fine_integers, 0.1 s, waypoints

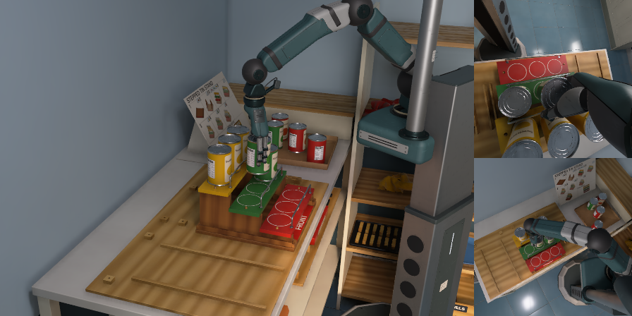R 315 475 278, 55 -25 -80, -73 32 -60, 85, tips 17 32 127, 23 131 110, 4 133 118. Base. Camera -896 1641 969, 68 -61 -41, -67 -75 1
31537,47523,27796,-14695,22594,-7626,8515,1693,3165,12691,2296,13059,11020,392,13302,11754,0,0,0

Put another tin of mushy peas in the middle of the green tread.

31537,47523,26196,-14676,22573,-7594,6949,1904,5678,11985,2211,12126,11708,388,13303,11751,27,1,5
